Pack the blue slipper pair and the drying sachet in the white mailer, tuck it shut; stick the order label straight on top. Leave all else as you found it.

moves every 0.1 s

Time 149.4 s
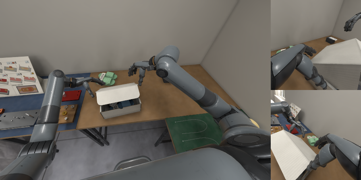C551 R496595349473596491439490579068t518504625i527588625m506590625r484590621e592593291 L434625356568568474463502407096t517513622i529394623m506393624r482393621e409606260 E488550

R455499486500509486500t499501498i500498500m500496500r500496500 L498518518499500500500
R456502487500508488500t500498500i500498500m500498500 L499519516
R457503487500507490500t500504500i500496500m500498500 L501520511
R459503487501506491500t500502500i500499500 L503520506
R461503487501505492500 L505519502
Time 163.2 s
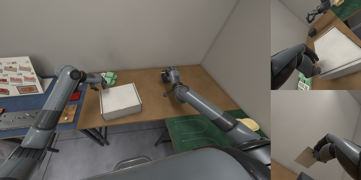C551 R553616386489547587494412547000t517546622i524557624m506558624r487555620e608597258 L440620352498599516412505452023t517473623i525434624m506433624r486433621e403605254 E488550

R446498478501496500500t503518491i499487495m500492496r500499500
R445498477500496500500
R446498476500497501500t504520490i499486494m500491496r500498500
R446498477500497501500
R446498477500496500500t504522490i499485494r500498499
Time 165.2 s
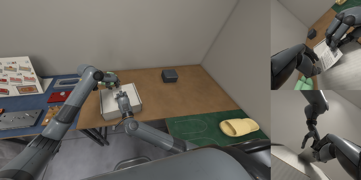C551 R473629340474546585487411544000t517546622i524556624m506558624r487551619e575621255 L462625360497599515412505452023t517473623i525434624m506433624r486433621e413605263 E488550

R501508496 L516504505
R500504499
L502500501
L500500500
hold
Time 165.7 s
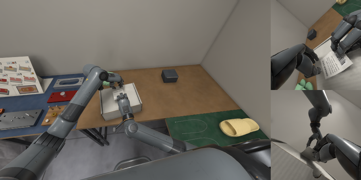C551 R473631339474547585486412545000t517546622i524556624m506558624r487551619e575621255 L466626361498599516412506452023t517473623i525434624m506433624r486433621e415605265 E488550

R500499500500501500500
L500502500
R499500499500502500500t505522489 L500504501
R499500499500504500500 L500507501e504503499
R499500499500505500500 L500509501
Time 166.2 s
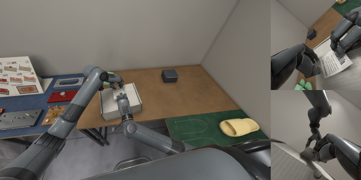C551 R473631339477547586488411545000t517546622i524556624m506558624r487551619e573622254 L466628362498599516412506452023t517473623i525434624m506433624r486433621e416606265 E488550

L500509501
R499500500500502500500 L500506501
hold
L501501500
hold
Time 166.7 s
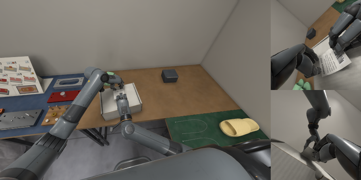C551 R473631339480547586490412545000t517546622i524556624m506558624r487551619e571622253 L466630362498599516412506452023t517473623i525434624m506433624r486433621e417607264 E488550

hold
L499502500
L498504501
L498505501
L499504501
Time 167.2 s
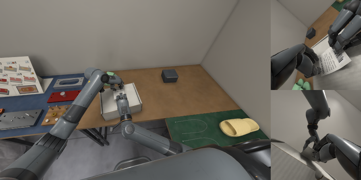C551 R473631339480547586490412545000t517546622i524556624m506558624r487551619e571622253 L466632362498599516413506452023t517473623i525434624m506433624r486433621e417607264 E488550

L499503501
hold
hold
hold
L500501500
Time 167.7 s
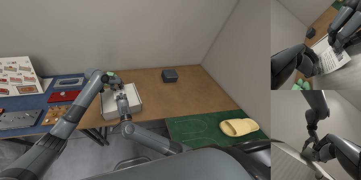C551 R473631339480547586490412545000t517546622i524556624m506558624r487551619e571622253 L465633363498599516412506452023t517473623i525434624m506433624r486433621e417607264 E488550

L500504500
L500506501
L500508501
hold
Lt499501501
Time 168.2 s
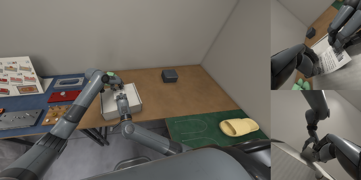C550 R473631339480546586490411545000t517546622i524556624m506558624r487551619e571623254 L465633363497599516413506452023t517473623i525434624m506433624r486433621e417607265 E488550

L500507499
L501507496
L502508492
L503508489
L503508488
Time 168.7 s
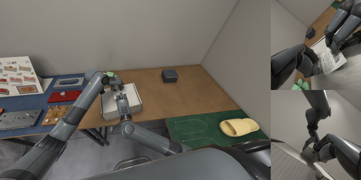C551 R473631339480547586490412545000t517546622i524556624m506557624r487551619e571623253 L466633361497599517412506452022t513472623i525434624m506433624r486433621e416608262 E488550

L502508490t504502501
L501508494t505503501
Rt505521489i499483492m500489494 L501508497
Lt506504501i500500501
Lt507504501
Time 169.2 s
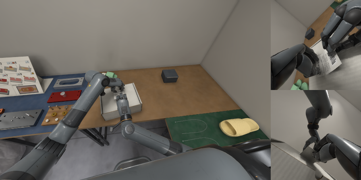C550 R473631339480547586490411545000t517546622i524556624m506557624r487551619e571623253 L467633359497599517412506452022t514472623i525434624m506433624r486433621e416609261 E488550

Lt507504501
Rt502511496i499491497m500495498 Lt506503501
Rt500501500i500500501m500500501 Lt506503501i500498500
Rt500499500i500501500m500501500r500501500
Rt500499500i500502500m500502500r500502500
